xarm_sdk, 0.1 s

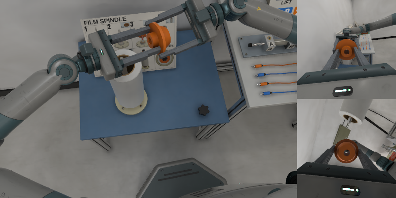R 568 75 503, -21 98 -8, -94 -22 -26, 93. L 563 92 510, 27 -95 -17, -96 -25 -11, 60. Camera 180 165 1096, 33 -5 -94, -19 -98 -1
right.set_servo_cartesian([568.3, 74.7, 503.1, -106.4, 74.5, -3.8])
right.set_gripper_position(617)
left.set_servo_cartesian([562.7, 92.4, 510.3, -147.8, -78.4, -106.9])
left.set_gripper_position(397)

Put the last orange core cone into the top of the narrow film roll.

right.set_servo_cartesian([568.4, 74.5, 503.4, -106.3, 74.5, -3.7])
right.set_gripper_position(577)
left.set_servo_cartesian([562.8, 92.5, 510.2, -147.8, -78.4, -106.9])
left.set_gripper_position(238)
